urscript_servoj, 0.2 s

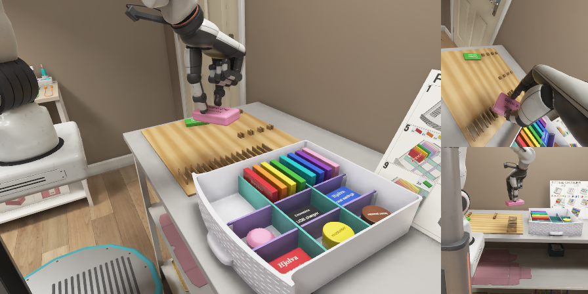R joints 44 5 114 27 64 -110, 500 -237 200, 2 1 -100, 91 41 2, 22, tips 21 32 177, 22 86 178, 9 64 89, -14 61 80, -31 59 72. Torso joints 482. Base. Camera 214 -832 406, 40 80 -45, 88 -47 -5
servoj([0.7703, 0.0868, 1.9843, 0.4744, 1.1182, -1.9186])
rq_move(215)
set_thumb([0.021, 0.032, 0.177])
set_index([0.022, 0.086, 0.178])
set_middle([0.009, 0.064, 0.089])
set_ring([-0.014, 0.061, 0.080])
set_little([-0.031, 0.059, 0.072])
set_torso([0.482])
set_base([0.000, 0.000, 0.0000])

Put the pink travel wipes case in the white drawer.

servoj([0.8629, 0.0926, 1.9379, 0.4464, 1.1263, -1.8634])
rq_move(243)
set_thumb([0.023, 0.049, 0.174])
set_index([0.025, 0.069, 0.173])
set_middle([0.009, 0.063, 0.090])
set_ring([-0.015, 0.061, 0.080])
set_little([-0.031, 0.059, 0.073])
set_base([0.000, 0.000, -0.0001])
